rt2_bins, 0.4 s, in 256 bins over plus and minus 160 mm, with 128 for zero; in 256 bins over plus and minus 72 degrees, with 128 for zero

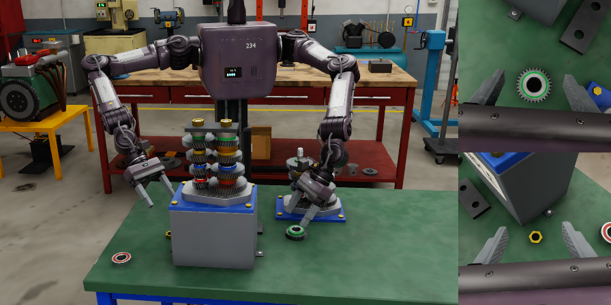R 548 -339 124, 59 43 -68, 59 -81 0, 74. L 647 49 70, 9 -56 -83, -99 -16 0, 81. Base. Camera 1747 -346 719, -92 16 -36, 18 98 -2

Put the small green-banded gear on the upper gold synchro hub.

0 184 67 102 127 127 116 83 128 128 128 128 128 128 68 128 128 128
